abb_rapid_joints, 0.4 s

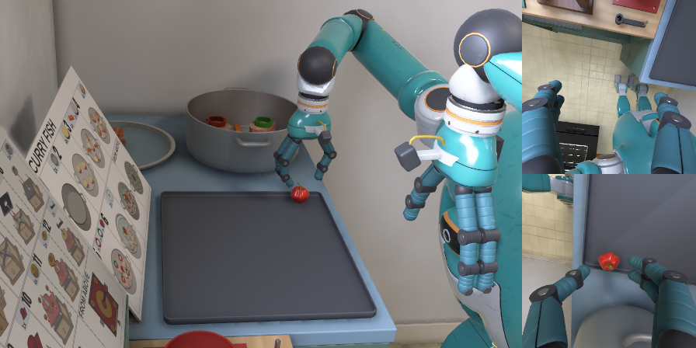R joints 91 107 -49 139 110 -88 51, 340 -302 69, 0 -1 -100, 99 12 -1, 54, tips 0 -36 146, 12 35 147, -12 35 147. L joints 155 89 -86 113 -51 107 -28, 376 244 264, 0 0 -100, 0 -100 0, 126, tips 0 75 145, 12 -74 147, -12 -74 147. Torso joints 374. Base. Camera 776 783 651, -27 -85 -45, -96 26 8
T_ROB_R: MoveAbsJ [90.9,106.8,-49.0,138.8,109.7,-87.8,51.5], vmax, fine, tool0;
T_ROB_R: g_MoveTo 53.9;
T_ROB_R: Set_thumb [0.0,-36.1,145.6];
T_ROB_R: Set_index [11.5,34.7,146.6];
T_ROB_R: Set_middle [-11.5,35.3,147.0];
T_ROB_L: MoveAbsJ [155.0,88.7,-86.3,113.3,-51.2,107.2,-27.9], vmax, fine, tool0;
T_ROB_L: g_MoveTo 126.1;
T_ROB_L: Set_thumb [0.0,75.1,145.4];
T_ROB_L: Set_index [11.5,-74.1,146.5];
T_ROB_L: Set_middle [-11.5,-74.1,146.5];
Set_torso [373.7];
Set_base [0.0,0.0,0.0];

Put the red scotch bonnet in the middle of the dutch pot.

T_ROB_R: MoveAbsJ [87.2,106.5,-51.2,139.8,105.2,-84.0,57.2], vmax, fine, tool0;
T_ROB_R: g_MoveTo 47.4;
T_ROB_R: Set_thumb [0.0,-33.6,146.1];
T_ROB_R: Set_index [11.5,31.9,146.7];
T_ROB_R: Set_middle [-11.5,32.1,146.5];
Set_base [0.0,-0.2,0.0];
